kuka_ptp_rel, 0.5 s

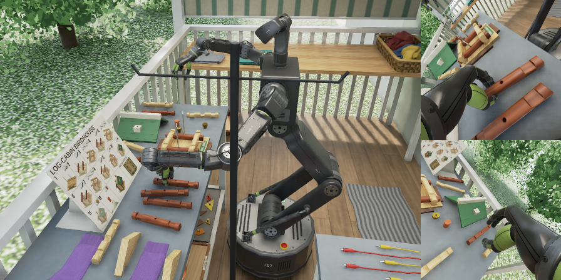R joints 84 61 -68 103 84 -56 9, 550 -218 234, 19 15 -97, 81 54 24, 36, tips 15 21 125, 24 72 125, 7 73 125, -10 41 66, -21 39 60. L joints 47 54 -30 59 95 -101 -96, 464 431 20, 0 0 -100, 3 100 0, 18, tips 16 -33 123, 23 -66 125, 6 -66 124, -10 -40 63, -21 -39 57. Torso joints 385. Base. Camera 59 1535 942, 16 -83 -53, -98 -17 -3

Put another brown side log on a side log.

R: GRIP(36.3)
L: PTP_REL {A1 1.99, A2 0.95, A3 0.75, A4 2.34, A5 0.67, A6 -2.47, A7 3.18}
L: GRIP(2.5)
L: SET_thumb({thumb_x -0.6, thumb_y -0.8, thumb_z -0.4})
L: SET_index({index_x -0.9, index_y 4.0, index_z -1.1})
L: SET_middle({middle_x -0.3, middle_y 4.0, middle_z -1.2})
L: SET_ring({ring_x 0.1, ring_y 0.2, ring_z -4.5})
L: SET_little({little_x -0.4, little_y -0.7, little_z -2.8})
